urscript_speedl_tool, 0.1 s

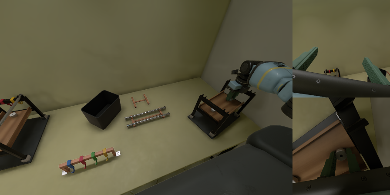R 523 501 514, 0 100 0, 97 0 23, 25. L -488 19 85, -23 7 97, 91 37 19, 110. Base. Head -20 44. Camera 637, 0 70 72, 100 0 0

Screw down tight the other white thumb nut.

speedl(in_tool([0.005, 0.000, 0.000, 0.01, -0.03, 0.08]), a=5) # right
rq_move(255) # right
speedl(in_tool([0.000, 0.000, 0.000, 0.00, 0.00, 0.00]), a=5) # left
rq_move(0) # left
set_base([0.000, 0.000, 0.00])
set_head([0.00, 0.00])
